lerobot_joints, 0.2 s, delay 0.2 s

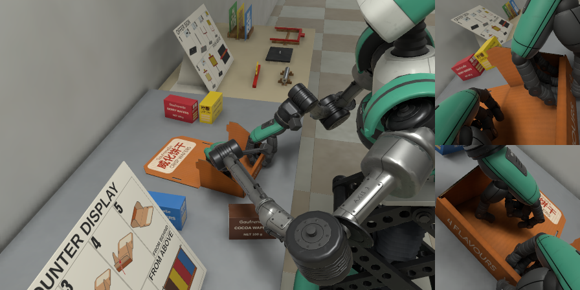R joints 34 20 -53 134 7 -107 57, 372 -2 19, -7 5 -100, 99 8 -7, 8, tips 17 43 122, 20 68 125, 4 64 125, -13 62 122, -27 61 109. L joints 61 53 -67 112 86 -41 -21, 468 42 6, 2 -26 -97, -40 89 -24, 28, tips 16 -18 106, 16 -77 108, 6 -44 74, -10 -41 66, -21 -39 60. Torso joints 188. Base. Camera 271 911 683, 21 -81 -55, -97 -24 -1
{"right_j1.pos": 34.0, "right_j2.pos": 20.4, "right_j3.pos": -53.3, "right_j4.pos": 133.7, "right_j5.pos": 7.0, "right_j6.pos": -107.0, "right_j7.pos": 56.5, "right_grip.pos": 8, "right_thumb_x.pos": 17.5, "right_thumb_y.pos": 43.3, "right_thumb_z.pos": 121.8, "right_index_x.pos": 20.1, "right_index_y.pos": 68.3, "right_index_z.pos": 125.4, "right_middle_x.pos": 3.8, "right_middle_y.pos": 64.2, "right_middle_z.pos": 125.0, "right_ring_x.pos": -12.5, "right_ring_y.pos": 61.6, "right_ring_z.pos": 121.7, "right_little_x.pos": -27.3, "right_little_y.pos": 60.5, "right_little_z.pos": 109.0, "left_j1.pos": 61.2, "left_j2.pos": 53.3, "left_j3.pos": -66.5, "left_j4.pos": 111.7, "left_j5.pos": 86.1, "left_j6.pos": -41.1, "left_j7.pos": -20.8, "left_grip.pos": 29, "left_thumb_x.pos": 15.6, "left_thumb_y.pos": -18.0, "left_thumb_z.pos": 106.2, "left_index_x.pos": 15.9, "left_index_y.pos": -77.4, "left_index_z.pos": 107.7, "left_middle_x.pos": 6.1, "left_middle_y.pos": -43.7, "left_middle_z.pos": 74.3, "left_ring_x.pos": -9.6, "left_ring_y.pos": -40.5, "left_ring_z.pos": 65.8, "left_little_x.pos": -21.0, "left_little_y.pos": -39.1, "left_little_z.pos": 59.6, "t1.pos": 188.1, "forward.pos": 0.0, "left.pos": 0.0, "turn_left.pos": 0.0}

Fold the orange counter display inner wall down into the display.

{"right_j1.pos": 35.0, "right_j2.pos": 19.8, "right_j3.pos": -52.2, "right_j4.pos": 133.1, "right_j5.pos": 8.1, "right_j6.pos": -107.7, "right_j7.pos": 55.8, "right_grip.pos": 33, "right_thumb_x.pos": 15.2, "right_thumb_y.pos": 25.7, "right_thumb_z.pos": 123.7, "right_index_x.pos": 20.1, "right_index_y.pos": 74.6, "right_index_z.pos": 125.3, "right_middle_x.pos": 3.8, "right_middle_y.pos": 73.8, "right_middle_z.pos": 125.9, "right_ring_x.pos": -12.5, "right_ring_y.pos": 68.7, "right_ring_z.pos": 121.7, "right_little_x.pos": -27.3, "right_little_y.pos": 70.5, "right_little_z.pos": 109.0, "left_j1.pos": 59.8, "left_j2.pos": 52.9, "left_j3.pos": -66.8, "left_j4.pos": 110.4, "left_j5.pos": 87.2, "left_j6.pos": -39.7, "left_j7.pos": -23.1, "left_grip.pos": 33, "left_thumb_x.pos": 15.8, "left_thumb_y.pos": -13.9, "left_thumb_z.pos": 108.2, "left_index_x.pos": 15.7, "left_index_y.pos": -76.9, "left_index_z.pos": 107.3, "left_middle_x.pos": 6.1, "left_middle_y.pos": -43.7, "left_middle_z.pos": 74.4, "left_ring_x.pos": -9.6, "left_ring_y.pos": -40.5, "left_ring_z.pos": 65.9, "left_little_x.pos": -21.3, "left_little_y.pos": -39.1, "left_little_z.pos": 59.7, "t1.pos": 187.4, "forward.pos": 0.2, "left.pos": 0.1, "turn_left.pos": 0.0}
